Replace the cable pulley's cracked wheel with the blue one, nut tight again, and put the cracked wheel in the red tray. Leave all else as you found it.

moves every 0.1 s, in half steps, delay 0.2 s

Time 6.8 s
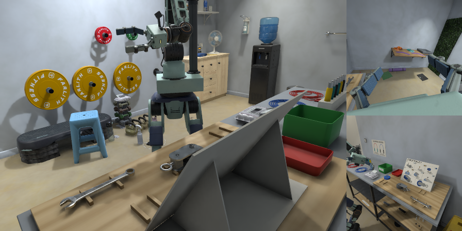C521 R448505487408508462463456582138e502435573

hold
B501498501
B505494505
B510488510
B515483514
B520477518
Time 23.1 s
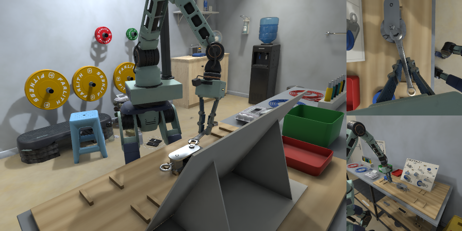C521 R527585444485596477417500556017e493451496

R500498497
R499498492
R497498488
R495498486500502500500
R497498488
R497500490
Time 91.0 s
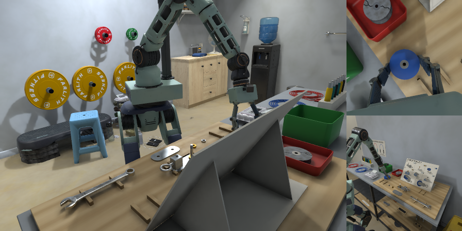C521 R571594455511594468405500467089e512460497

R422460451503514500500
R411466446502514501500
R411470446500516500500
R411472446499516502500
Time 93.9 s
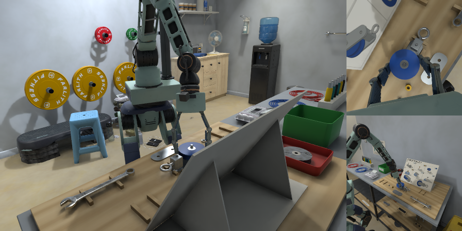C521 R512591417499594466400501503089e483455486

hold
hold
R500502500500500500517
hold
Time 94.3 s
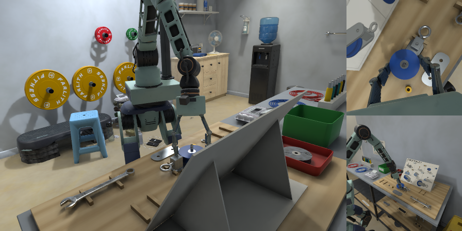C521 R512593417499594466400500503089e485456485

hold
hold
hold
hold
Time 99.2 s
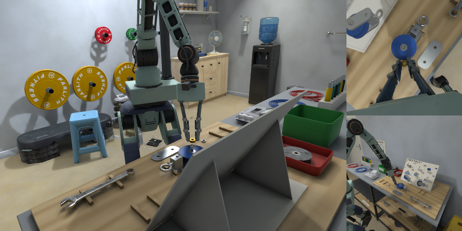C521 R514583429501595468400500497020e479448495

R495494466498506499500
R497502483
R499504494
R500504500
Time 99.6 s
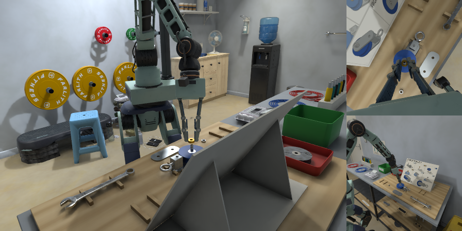C521 R512579418499595468400500505020e476450491

hold
R500502500500502500500
hold
hold
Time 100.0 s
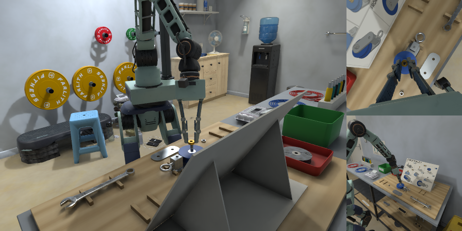C521 R512579417499595468400500505020e477451490

R502500501
R503502502
R502504501
R500508500
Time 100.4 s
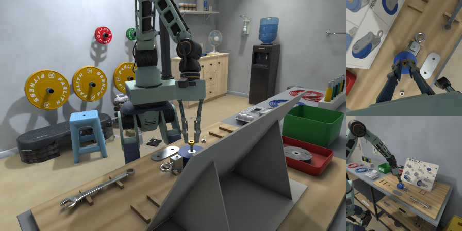C521 R512580417499595468400500506020e477451490

R500512500
R500514500
R500514500
R500514500
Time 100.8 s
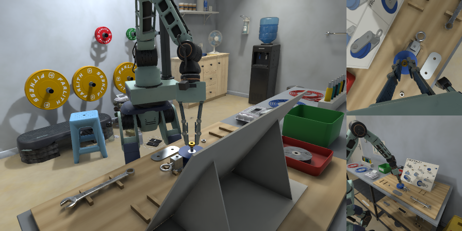C521 R512582418499595468400500506020e478451489

R500518500
R500520500
R500514500
R500506500
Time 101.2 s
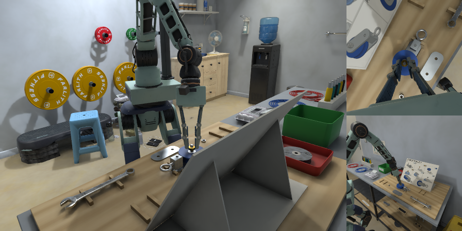C521 R512585418499595468400500506020e479453487

hold
hold
R500500500500500500518
hold
hold
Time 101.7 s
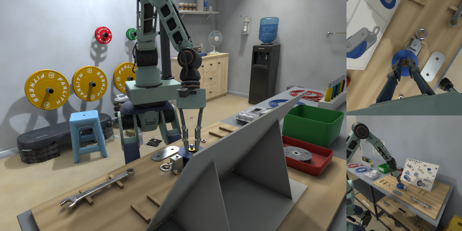C521 R512587418499595468400500506020e480454487

hold
hold
hold
R500492500
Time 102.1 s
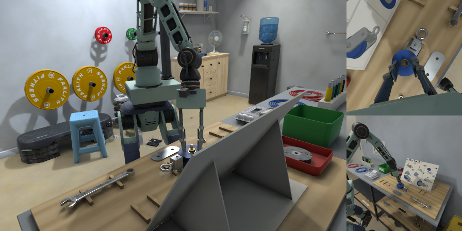C521 R512587418499595468400500506038e480454487

R500482500
R495468504501504498503
R488456506505510496506
R477448511509520494500
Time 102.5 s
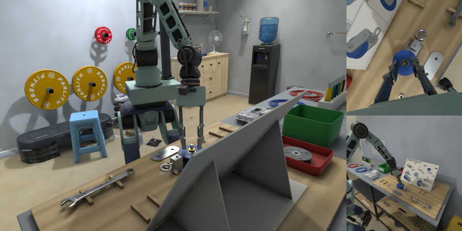C521 R512584418499595468400501506038e479453488

R471446513513528492507
R463460517515534489500
R459480520517538490506
R459502520519540491500
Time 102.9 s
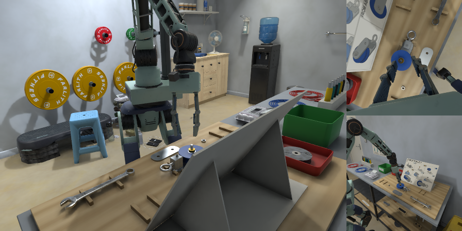C521 R507573420499597475403505523050e472448493

R459520520517542493506
R459542520516540494500
R462558519516536494504
R467566515515532496500
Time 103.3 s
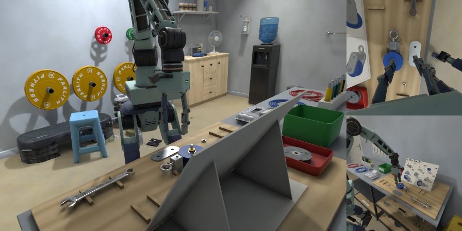C521 R498574424499599488415506552061e467448493

R471562513511528498500
R481546509507520500500
R488528506504512501500
R495514504
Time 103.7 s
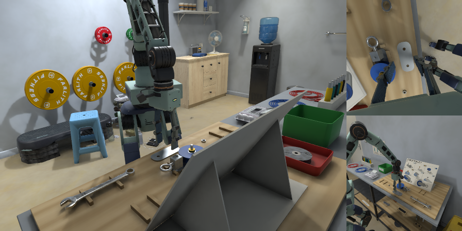C521 R491588428500600499430501571065e465454485

hold
hold
hold
R500506500
R500514500
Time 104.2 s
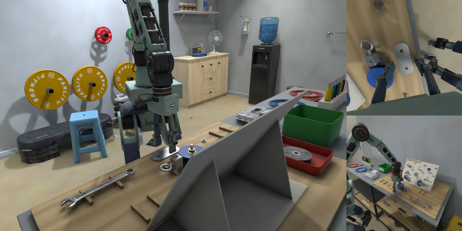C521 R490591428500600500432500573065e465456482

R500520500
R500520500
R500516500
R501510498
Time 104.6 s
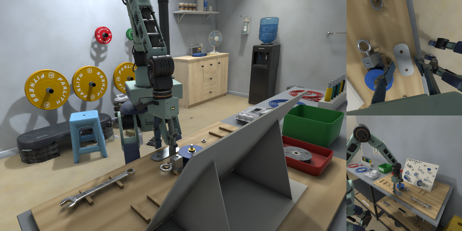C521 R490594428500600500432500573065e466457481

hold
hold
R500500500500500500460
R500500500500500500460
R500500500500500500460
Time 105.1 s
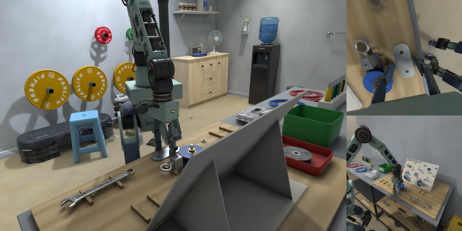C521 R490596428500600500432500573065e466458479

R500500500500500500460
R500500500500500500490
R500500500500500500490
R500500500500500500490
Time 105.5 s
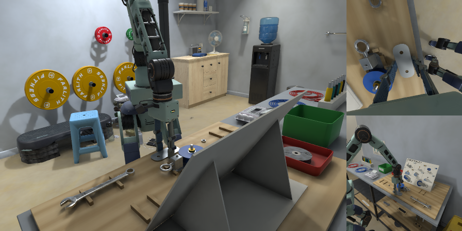C521 R490596428500600500432500573049e466458479

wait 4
R500492500
R500482500
R506466495
R513454485
R525446469
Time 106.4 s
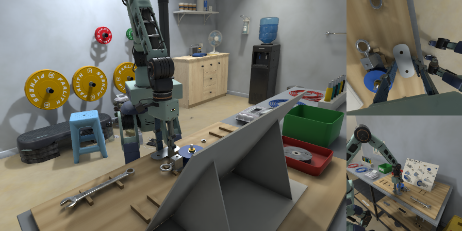C521 R490594428500600500432500573049e466457480

R537448455
R548456443
R550468440
R541484450
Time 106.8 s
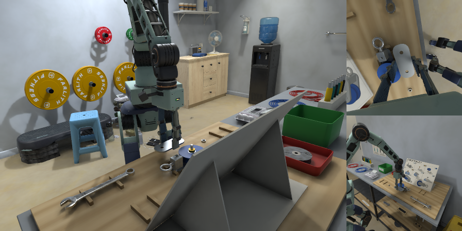C521 R495583422500600500432500573049e467456482

R529496464498502499500
R516504482
R504506495
R500504500
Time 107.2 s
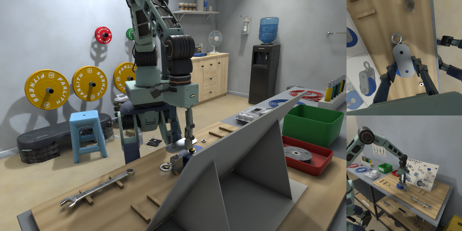C521 R505579411500600501432499574049e471461477

hold
hold
hold
R503500502
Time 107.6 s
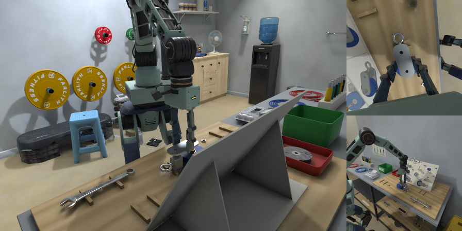C521 R505580411500600500433500574049e471462476

R508500503
R508504503
R502508501
R499510502
R500510500
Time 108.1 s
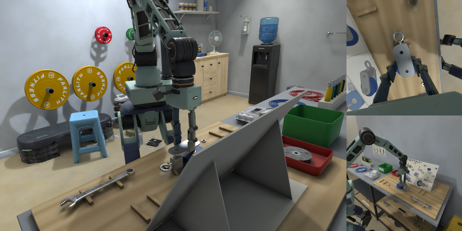C521 R506581411500600500433500574049e472462476

R500512500
R500512500
R500510500
R500508500
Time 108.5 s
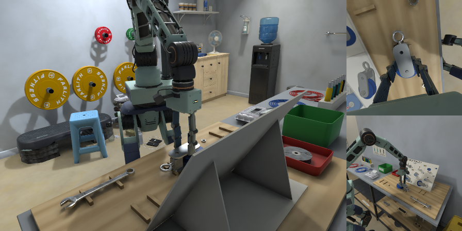C521 R506584411500600500433500574049e472463475

hold
hold
R500500500
hold
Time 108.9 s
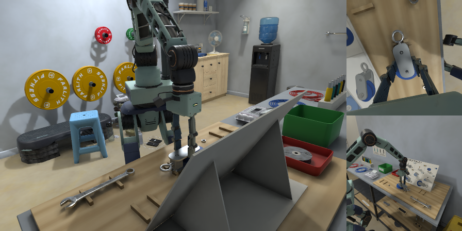C521 R506586411500600500433500574049e473464474

R500502500500500500517
hold
hold
hold
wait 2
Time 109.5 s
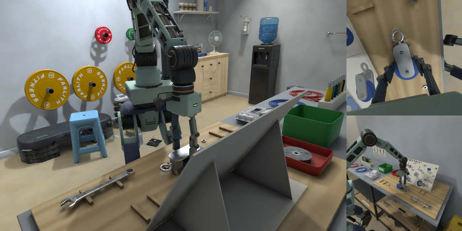C521 R506586411500600500433500574066e473464474

R500490500
R502480504500498500497
R508474513500492500500
R514472525500488500490
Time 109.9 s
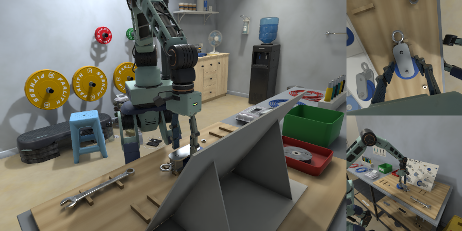C521 R506584411500600500433500574066e472464474

R524482545500480500500
R534494562500470500491
R541506569500466500500
R543514573502464501490
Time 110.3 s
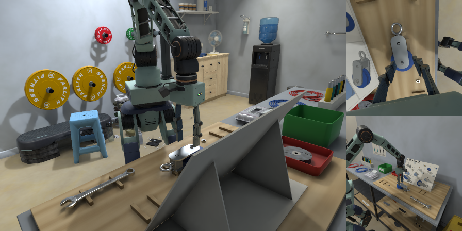C521 R510580419500600500424500564055e472459479

R542522575502464501500e520486520
R544526576500464500491e523490516
R540528571501466498500e520494510
R536530563501468498497e519498504
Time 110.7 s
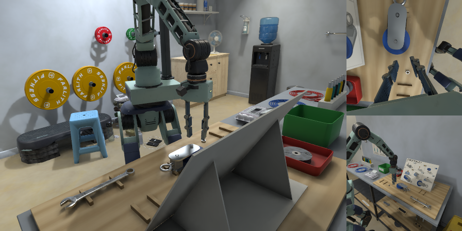C521 R519584435500600499409500541039e476455484

R524524545500478500500e514502501
R516514529500486500500
R509506514
R502502504
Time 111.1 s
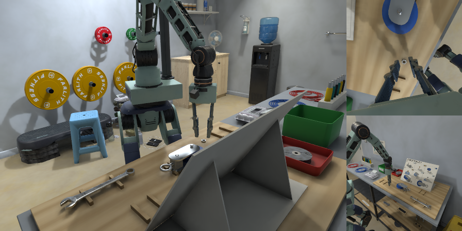C521 R526589448500600499402500522032e480454486

hold
hold
R500506500
R500512500
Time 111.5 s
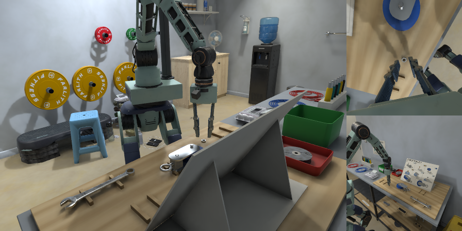C521 R526590449500600499402500520032e480454486

R500518500
R500520500
R500518500
R500514500
